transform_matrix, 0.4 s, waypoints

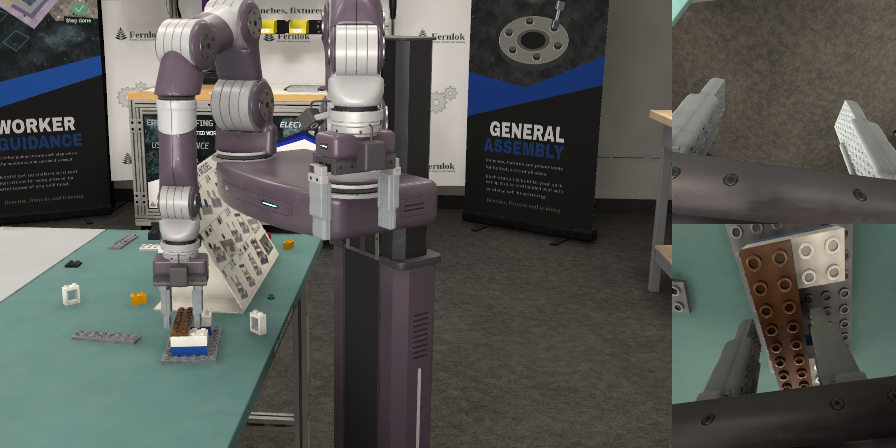R 264 -61 812, 2 0 -100, -87 50 -2, 44. L 219 419 1088, 0 0 -100, -100 2 0, 94. Base. Camera 840 1291 1360, -54 -80 -25, -83 56 0
right matrix: -0.499 -0.867 0.019 0.264 -0.867 0.499 0.003 -0.061 -0.012 -0.015 -1.000 0.812; gripper: 0.044
left matrix: -0.022 -1.000 0.005 0.219 -1.000 0.022 0.004 0.419 -0.004 -0.005 -1.000 1.088; gripper: 0.094
base: 0.000 0.000 0.000

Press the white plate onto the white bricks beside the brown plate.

right matrix: -0.555 -0.832 0.008 0.290 -0.832 0.555 0.001 -0.101 -0.005 -0.006 -1.000 0.847
left matrix: -0.021 -1.000 0.005 0.218 -1.000 0.021 0.004 0.419 -0.004 -0.005 -1.000 1.089
